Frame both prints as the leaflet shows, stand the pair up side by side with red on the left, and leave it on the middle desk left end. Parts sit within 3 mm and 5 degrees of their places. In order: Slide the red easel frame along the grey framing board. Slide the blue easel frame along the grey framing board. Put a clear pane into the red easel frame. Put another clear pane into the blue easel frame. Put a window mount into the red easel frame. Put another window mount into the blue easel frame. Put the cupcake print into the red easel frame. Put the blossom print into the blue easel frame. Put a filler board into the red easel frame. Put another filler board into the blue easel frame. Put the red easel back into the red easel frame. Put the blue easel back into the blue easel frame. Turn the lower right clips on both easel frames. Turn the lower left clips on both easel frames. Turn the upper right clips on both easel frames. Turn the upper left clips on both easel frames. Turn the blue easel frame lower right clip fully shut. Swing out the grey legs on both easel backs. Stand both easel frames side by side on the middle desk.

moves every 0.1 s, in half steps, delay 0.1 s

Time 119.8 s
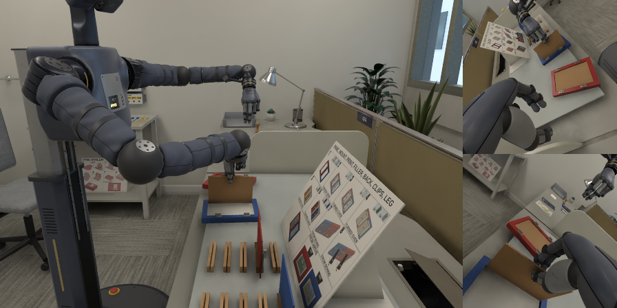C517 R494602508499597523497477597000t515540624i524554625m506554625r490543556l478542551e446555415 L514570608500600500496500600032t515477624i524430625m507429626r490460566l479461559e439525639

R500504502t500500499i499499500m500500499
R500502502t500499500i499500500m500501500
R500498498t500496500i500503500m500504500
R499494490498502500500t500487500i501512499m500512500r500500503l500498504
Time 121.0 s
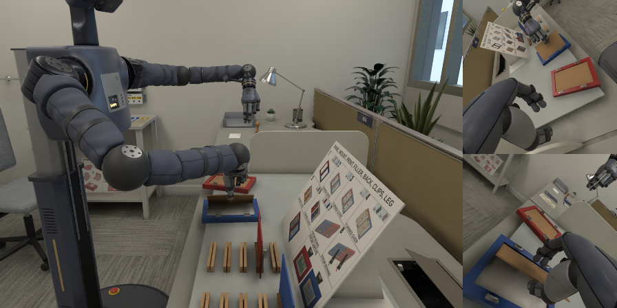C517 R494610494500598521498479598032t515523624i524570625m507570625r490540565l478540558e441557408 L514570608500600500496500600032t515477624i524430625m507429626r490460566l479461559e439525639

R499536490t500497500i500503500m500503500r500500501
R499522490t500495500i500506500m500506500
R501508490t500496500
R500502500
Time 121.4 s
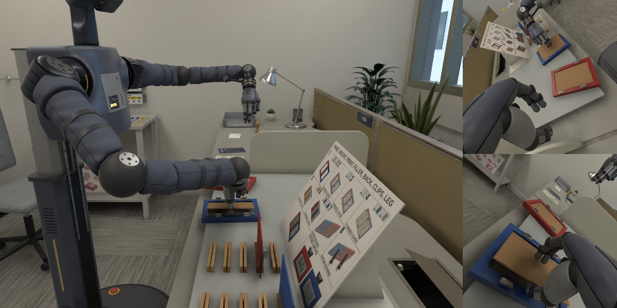C517 R494618491500598521498479598044t515517624i524576625m507577625r490540566l478540559e439560409 L514570608500600500496500600032t515477624i524430625m507429626r490460566l479461559e439525639

R499502514
R498502520
R499498518
R499486514
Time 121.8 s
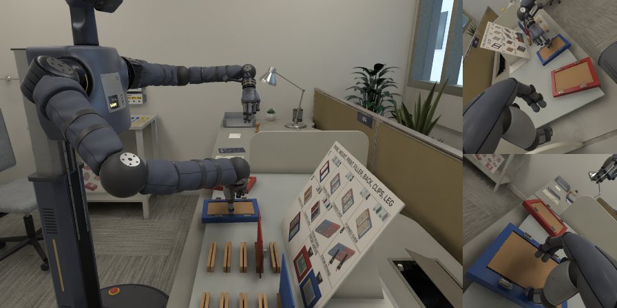C517 R494618493500598521498479598051t515514624i524579625m507580625r490540566l478540559e439560410 L514570608500600500496500600032t515477624i524430625m507429626r490460566l479461559e439525639

R501472508
R500478502
R500490498
hold
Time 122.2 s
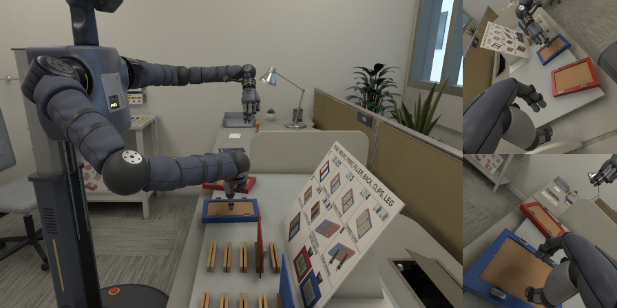C517 R494614495500598521498479598051t515514624i524579625m507580625r490540566l478540559e440559410 L514570608500600500496500600032t515477624i524430625m507429626r490460566l479461559e439525639

R500500500
R500498498498502500500t500502500
R503490488498514500500i500499500m500499500
R508482473498524500500t500503500i500498500m500497500e485480465
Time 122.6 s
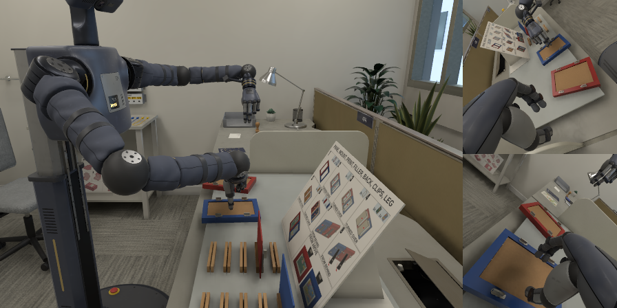C517 R494614495500598520499480598050t515514624i524579625m507580625r490540566l478540559e440559409 L514570608500600500496500600032t515477624i524430625m507429626r490460566l479461559e439525639

R509478461498532500500t500506500
R511478457498536500500t500502500i500497500m500497500
R511480457498536500500t500504500
R511480457496536500500t501509499i499495500m500495499r500500497l501500498
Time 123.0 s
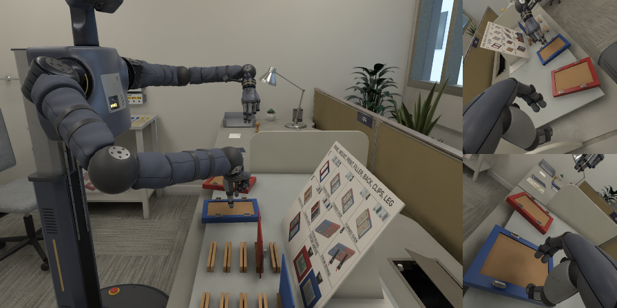C517 R496610487504598518520481596043t515519624i524577625m507577625r490540566l478540559e436555401 L514570608500600500496500600032t515477624i524430625m507429626r490460566l479461559e439525639

R512482455496538500500t500502500i500499500m500499500r499500500l501500500
R512482455498538500500t500507499i500496500m500496499r500500498l501500499
R512484455498536502500t500496501i500499501m500500501r500500502l500500501
R512484453498536502500t500498500i500498500m500498500
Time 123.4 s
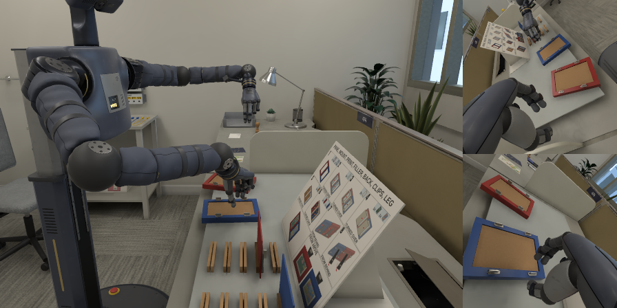C517 R499606478508599514545483588035t515524624i524574625m507574625r490540565l479540559e430550394 L514570608500600500496500600032t515477624i524430625m507429626r490460566l479461559e439525639

R512486453498538502500t500502500i500498500r500500501
R512486455498538502500t500501500m500497500
R512486455498538502500t500504500i500497500m500499500e481488484
R512486453496538502500t500500501m500498500
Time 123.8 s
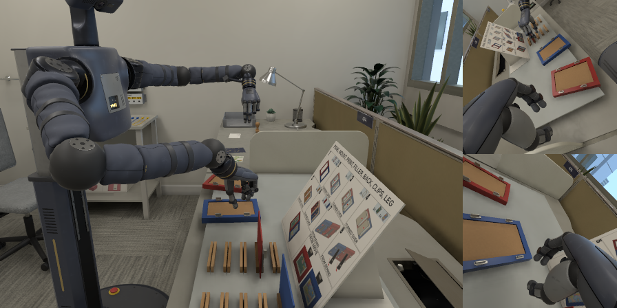C517 R502603468510599511567485572032t515524624i524571625m507572625r490540566l479540559e425547389 L514570608500600500496500600032t515477624i524430625m507429626r490460566l479461559e439525639

R512486453496536502500t500503500
R512486455498536502500t500509498i500495499m500495499r500500497l500500498
R512486455498538502500t500503499i500498500m500499500r500500501l500499500
R512486453498538502500t500507498i500496499m500497499r500500499l500500499
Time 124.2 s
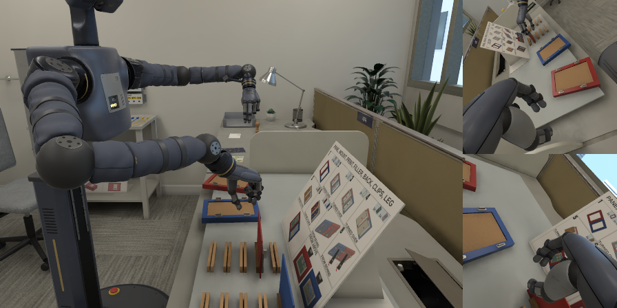C517 R505600458511599506585488552026t515527624i524568625m507569625r490540565l479540559e422546387 L514570608500600500496500600032t515477624i524430625m507429626r490460566l479461559e439525639

R514486455498536502500t500498500i500501500m500501500r500500502l500500502
R514488455498536504500t500504499i500498499m500497499r500500499l501500499
R512490453500538504500t500496501i500501500m500501501r500500501l501500501
R514490453500538502500t500502500i500498500m500498500r500500499l501500499
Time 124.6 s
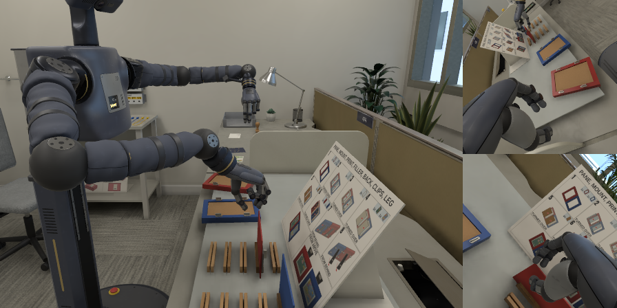C517 R508597448510600502596490527021t515531623i524566625m507568624r490540566l478539559e420546386 L514570608500600500496500600032t515477624i524430625m507429626r490460566l479461559e439525639

R514494453498536502500t500498502i500500501m500499501r500500501l500500501
R514498453498534502500t500500501i500501500m500499500
R513504457500524502500t500506498i500497499m499497499r500500499l500500499
R511510463500512502500t500501500i500500501m499500500r500500501l500500501
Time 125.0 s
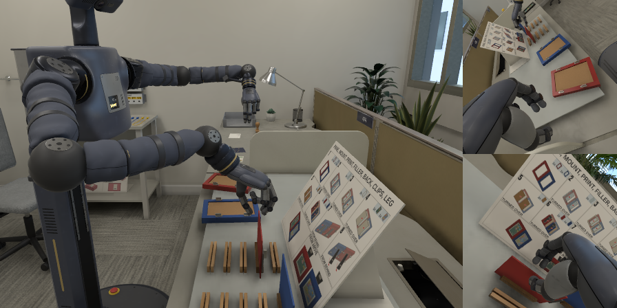C517 R511596438508600500600492500020t515530624i524565625m507566625r490540566l479539559e420547386 L514570608500600500496500600032t515477624i524430625m507429626r490460566l479461559e439525639

R506508477t500507499i500497500m500497500r500500499l500500499
Rt501511497i499495499m500495499r500500497l500500498
R498500500t500498501i500499500m500500501r499500500l500500501
Rt499494502i500500501m500500501r500500501
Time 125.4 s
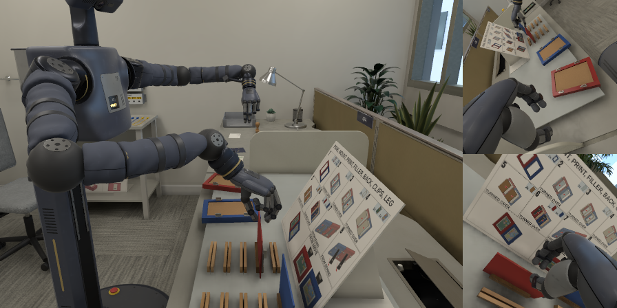C517 R512597432507600500600493495010t516537623i523562625m506563624r490540565l479539558e419547386 L514570608500600500496500600032t515477624i524430625m507429626r490460566l479461559e439525639

Rl500500502
hold
R500512500t500498500e502498500
R502530500
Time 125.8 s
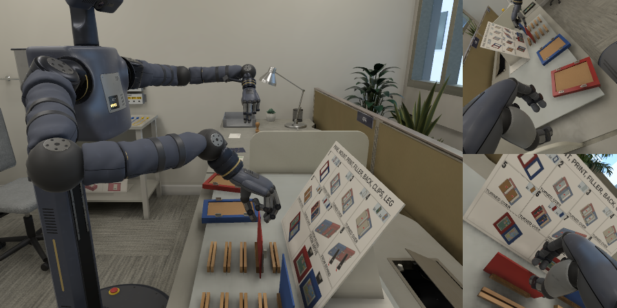C517 R512597433507600499600493495016t515532625i523563626m506563625r490540566l478539560e419547386 L514570608500600500496500600032t515477624i524430625m507429626r490460566l479461559e439525639

R502542500
R500546500
R500534500
R500514500
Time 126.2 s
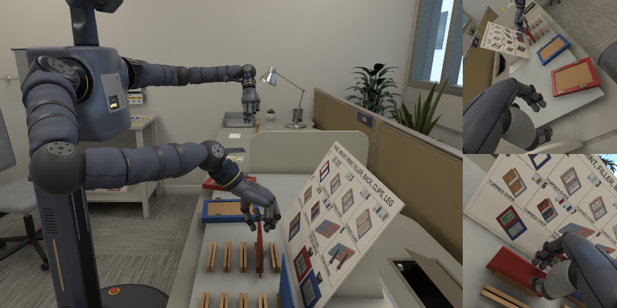C517 R512605433507600499600493495017t515531624i523563626m506563625r490540566l478539560e419549387 L514570608500600500496500600032t515477624i524430625m507429626r490460566l479461559e439525639

hold
hold
Rt500506500i500494500m500495500
R500500500
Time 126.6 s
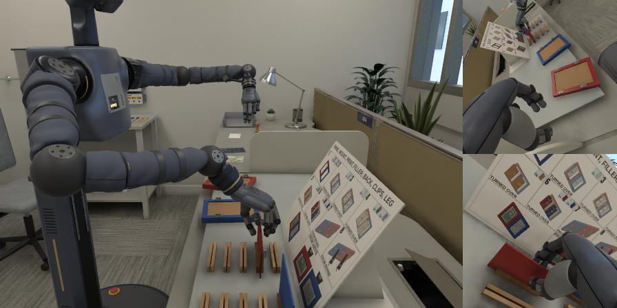C517 R512607433507600499600493495017t515531624i523562626m506563625r490540566l478539560e419550387 L514570608500600500496500600032t515477624i524430625m507429626r490460566l479461559e439525639

Ri500493500m500495500
Rt500505500i500493500m500495500
Rt500505500i500494500m500495500
Rt500505500i500495499m500495500
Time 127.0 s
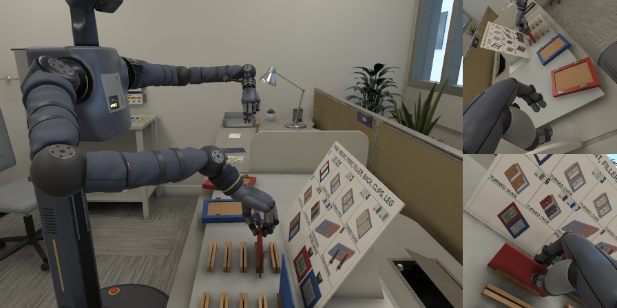C517 R512607433507600499600493495003t515537625i524554626m506556626r490540566l478539560e419550387 L514570608500600500496500600032t515477624i524430625m507429626r490460566l479461559e439525639

R500486500t500501500
R500462500t501508497i499494498m500497498r500500499l501500499
R499444510500496500500t502516493i498491496m500495496r500500497l501500497
R496446530500490500500t503522490i497489495m499493495
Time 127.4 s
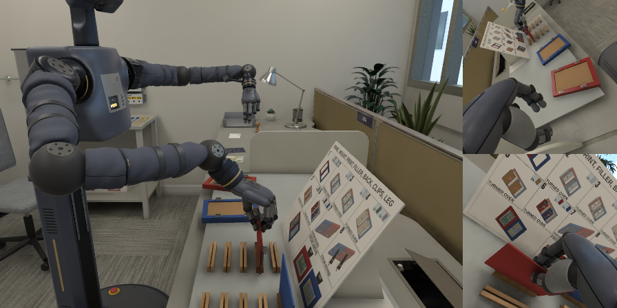C517 R512602433507600499600493495000t515538625i524552626m506553625r490540565l479539559e419549386 L514570608500600500496500600032t515477624i524430625m507429626r490460566l479461559e439525639

R493456557500484498500t503520492m499492496r500500497
R491470585500476498500i497490496m499491496r500500497l501500497e527498514
R488480603498470498500i497489496e538504523
R487488609498468498500r500500497e540510529
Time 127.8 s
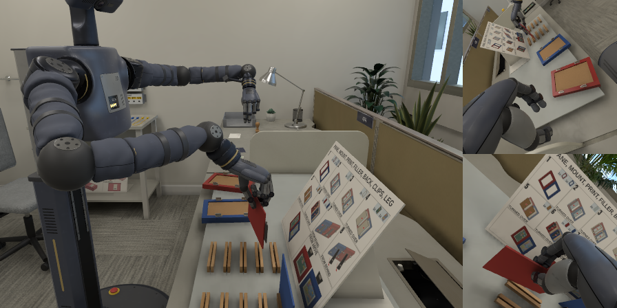C517 R511593447509600500599491509000t514540624i524551625m506554625r490540561l479539556e422547387 L514570608500600500496500600032t515477624i524430625m507429626r490460566l479461559e439525639

R487494609500468498500r500500497l500500498e541516535
R487498609500470498500e543516539
R489500607500470498500
R489500609500468498500t503520492r499501498l500501498
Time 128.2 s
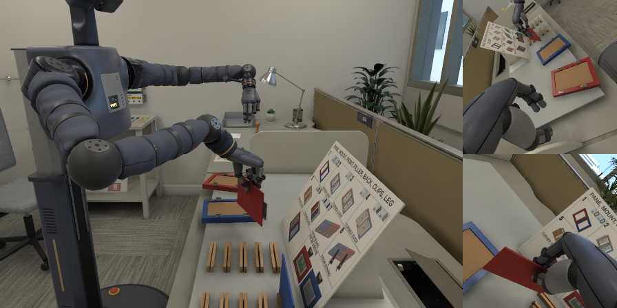C517 R508592470510600501594490532000t514539624i525551626m506553625r491540559l479539553e431550395 L514570608500600500496500600032t515477624i524430625m507429626r490460566l479461559e439525639

R489500609502468498500
R487500609502470498500
R487500607500470496500e545508557
R487498607500470496500r500502499l500501499e545504559
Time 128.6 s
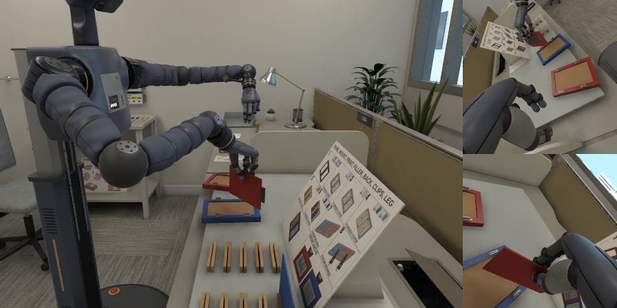C517 R505593493511599504584489552000t514539624i525551626m506553625r490540557l479540552e441553405 L514570608500600500496500600032t515477624i524430625m507429626r490460566l479461559e439525639

R489498607502470498500e543504563
R487500609502470498500e542502567
R487500609502468498500e538502571
R487500607502468498500e534500571
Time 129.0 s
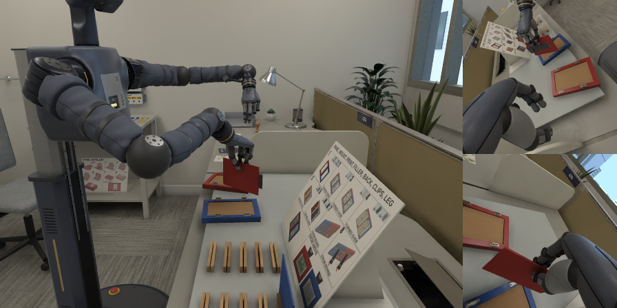C517 R502593517512599506570487570000t514539624i525551626m506553625r490542556l478541551e450554419 L514570608500600500496500600032t515477624i524430625m507429626r490460566l479461559e439525639

R489500607502470498500e532498578
R489498607502470496500e531494580
R487500607502470496500e527492584
R487504607502470498500
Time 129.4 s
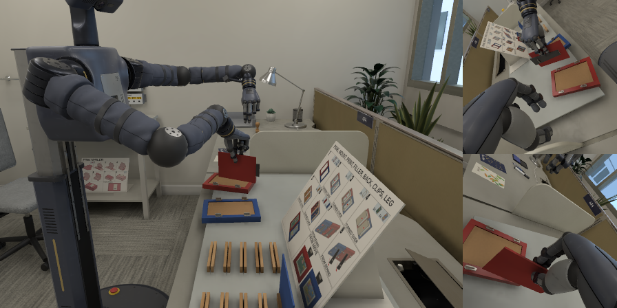C517 R500593540512599510552486584000t514539624i525551626m506553625r490542556l478541551e457553436 L514570608500600500496500600032t515477624i524430625m507429626r490460566l479461559e439525639

R489510605502470498500
R490514597502472498500t504520492r500501500l500501500e517474583
R491518581502480498500e512474571
R495518559502490498500e503490556
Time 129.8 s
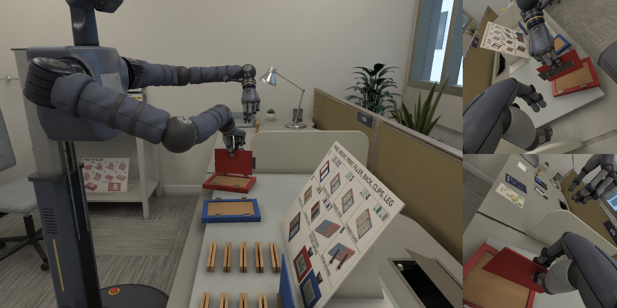C517 R497595562510599513533485593000t515539624i525551626m506553625r490543556l478542551e461550454 L514570608500600500496500600032t515477624i524430625m507429626r490460566l479461559e439525639

R495514537
R499506514
hold
hold
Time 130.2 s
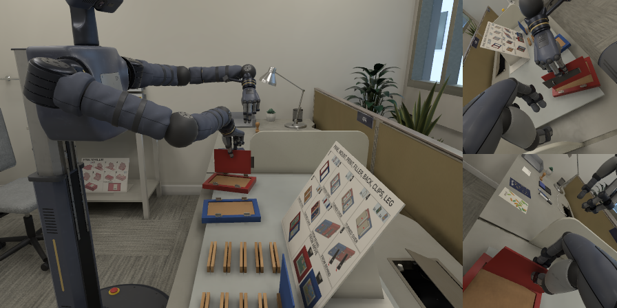C517 R497598569510599513531484594000t515539624i525551626m506553625r490543556l478542551e461549463 L514570608500600500496500600032t515477624i524430625m507429626r490460566l479461559e439525639

hold
hold
R496510498504508496500
R494520498507518491500
R494522498509518491500
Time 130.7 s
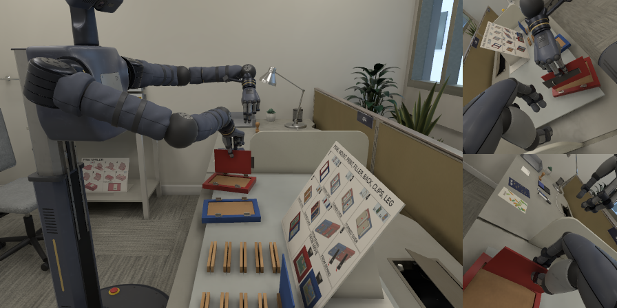C517 R496598568512598514533483593000t515539624i525551626m506553625r490543556l478542551e461550462 L514570608500600500496500600032t515477624i524430625m507429626r490460566l479461559e439525639

R496516500507514493500
R495508506504508496500
R495502510502504498500
R501502508502500504500
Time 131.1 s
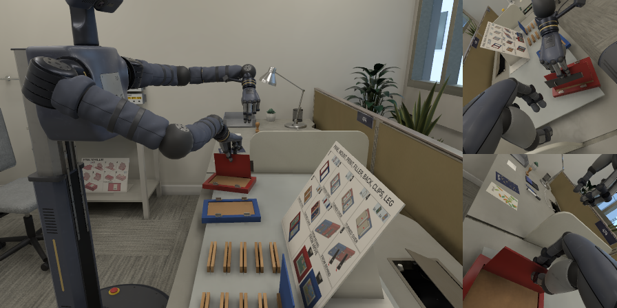C517 R496602569518597518541476588000t515539624i525551626m506553625r490543556l478542551e458556461 L514570608500600500496500600032t515477624i524430625m507429626r490460566l479461559e439525639

R508504503503500508500t504516494i497492497m500494497
R508506499503500508500t501505498i499497499m500498499
R506506500t500499500i500501500m500501500
Rt500498500i500502500m499502500
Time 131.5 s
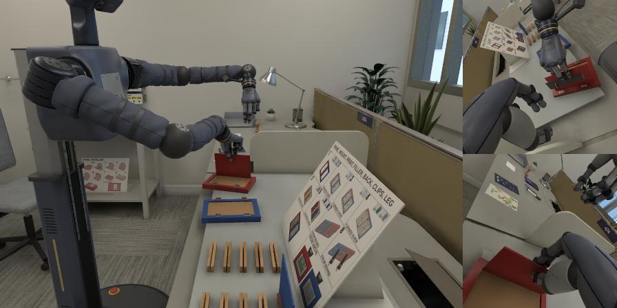C517 R496603570515597519542476587000t515539624i524551626m507554625r490543556l478542551e458556462 L514570608500600500496500600032t515477624i524430625m507429626r490460566l479461559e439525639

Rt500501500i500501500m499500500
Rt500499500i500501500m500501500
R500498496500498500500t500496500i500504500m500504500
R497488488500494502500t501487500i500514500m501513500r500498503l500498503
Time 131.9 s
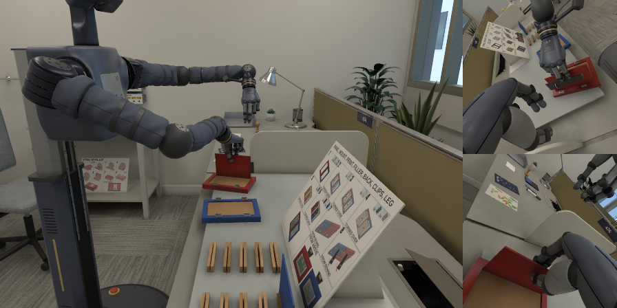C517 R497603570514597519542476587002t514537624i525553626m506555625r490543556l478542551e458556463 L514570608500600500496500600032t515477624i524430625m507429626r490460566l479461559e439525639

R494482480500492504500t501495500i499506500m500504500r500497504l500499503
R489494467498490504500t500491500i499511500m500509500r500498506l501498506
R484514455498488504500t500498500i499504499m500502500l501499503e504492453
R484530451500488506500t500491500i500510499m500509500r500500502
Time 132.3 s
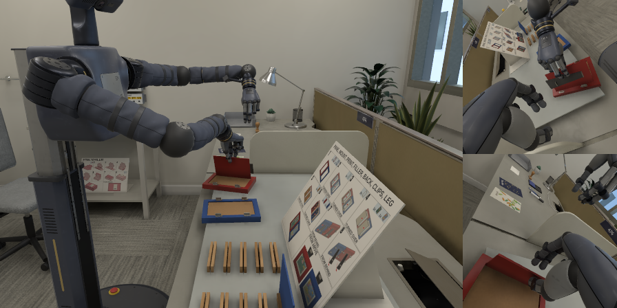C517 R495601566511597520538478590019t515529624i524562626m506563625r490540560l478541554e459554458 L514570608500600500496500600032t515477624i524430625m507429626r490460566l479461559e439525639

R484540457500490506500t500497500i500503500m500502500r500500502l500500502
R485548465t500492500i500508500m500508500r500500502
R488550473500496500500t500497500i500503500m500503500
R495546482500498500500t500493500i500507500m500507500r500500502l500500502
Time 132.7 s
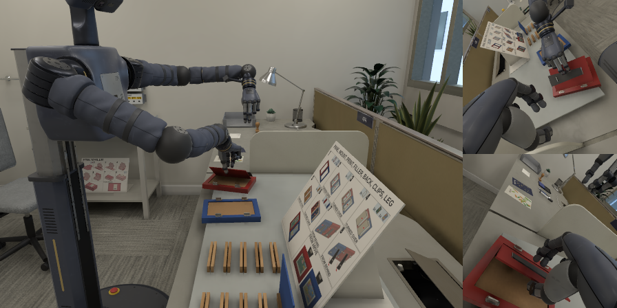C517 R492609557507598520533479592033t515522624i524570625m506570625r490540563l478540557e458556449 L514570608500600500496500600032t515477624i524430625m507429626r490460566l479461559e439525639

R497540488t500497500i500503500m500503500r500500502
R497524490t500494500i500506500m500506500
R495512490l501499501
R500502500
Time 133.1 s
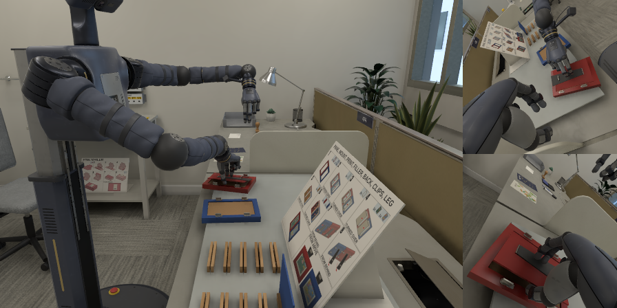C517 R491618554506598520532479592045t515516625i524576625m506576625r490540566l478540559e456560448 L514570608500600500496500600032t515477624i524430625m507429626r490460566l479461559e439525639

R505502512
R508502519t500498500
R506500520
R505488514
